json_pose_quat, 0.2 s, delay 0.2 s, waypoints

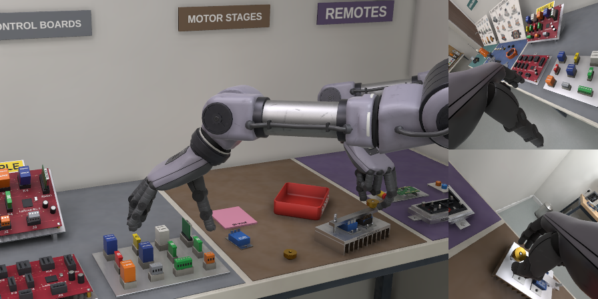R 280 -414 941, 0 0 -100, -77 63 0, 36, tips 15 21 124, 23 72 125, 5 72 125, -11 40 65, -27 37 58. L 623 -17 1036, 0 0 -100, -100 0 0, 96, tips 15 12 123, 26 -105 124, 5 -106 125, -16 -106 122, -40 -102 103. Base. Camera 386 926 1483, 16 -94 -32, -99 -17 2
{"right": {"position": [0.280, -0.414, 0.941], "rotation": [0.000, -0.429, 0.903, -0.001], "gripper": 0.036, "thumb": [0.015, 0.021, 0.124], "index": [0.023, 0.072, 0.125], "middle": [0.005, 0.072, 0.125], "ring": [-0.011, 0.040, 0.065], "little": [-0.027, 0.037, 0.058]}, "left": {"position": [0.623, -0.017, 1.036], "rotation": [0.000, 0.707, -0.707, 0.000], "gripper": 0.096, "thumb": [0.015, 0.012, 0.123], "index": [0.026, -0.105, 0.124], "middle": [0.005, -0.106, 0.125], "ring": [-0.016, -0.106, 0.122], "little": [-0.040, -0.102, 0.103]}, "base": [0.000, 0.000, 0.000]}

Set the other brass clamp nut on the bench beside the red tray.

{"right": {"position": [0.279, -0.415, 0.943], "rotation": [0.001, -0.029, 1.000, 0.000], "index": [0.023, 0.071, 0.125], "ring": [-0.012, 0.040, 0.065], "little": [-0.027, 0.037, 0.059]}, "base": [0.001, 0.000, -0.001]}
